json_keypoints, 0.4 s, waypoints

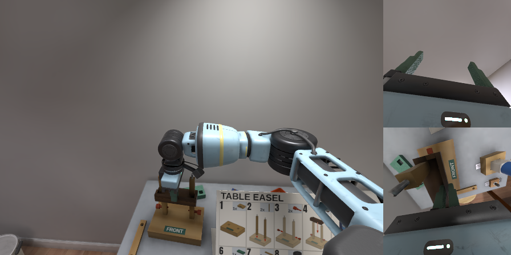R 492 -142 189, -2 2 -100, -84 55 3, 9. L 699 308 776, 99 -16 -2, 14 93 -33, 110. Base. Camera 118 -37 656, 81 -36 -46, -41 -91 0
{"right": {"points": [495.2, -144.7, 308.9, 504.3, -149.9, 188.5, 480.3, -134.1, 189.4]}, "left": {"points": [580.8, 327.4, 778.4, 708.6, 368.7, 754.4, 689.8, 247.6, 797.8]}, "base": [0.0, 0.0, 0.000]}

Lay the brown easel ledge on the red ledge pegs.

{"right": {"points": [494.5, -143.1, 256.8, 500.8, -146.5, 136.6, 484.1, -135.5, 137.1]}, "left": {"points": [581.0, 327.8, 778.0, 709.0, 368.9, 754.7, 689.6, 247.7, 797.6]}, "base": [0.1, 0.0, 0.000]}
